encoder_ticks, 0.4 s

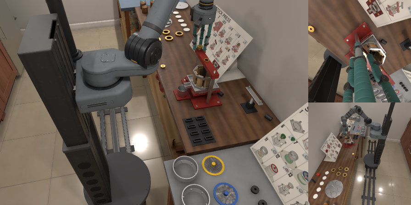R joints 9 -47 38 85 -19 67 -72, 547 234 1031, 1 -1 -100, 100 5 1, 41. Torso joints 840. Base. Camera 108 -682 1648, 15 68 -72, 98 -22 -1
2149,1512,2477,3014,1830,2811,1226,41,840,0,0,2048

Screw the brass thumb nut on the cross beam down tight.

2150,1510,2478,3014,1833,2805,1226,54,840,0,0,2048
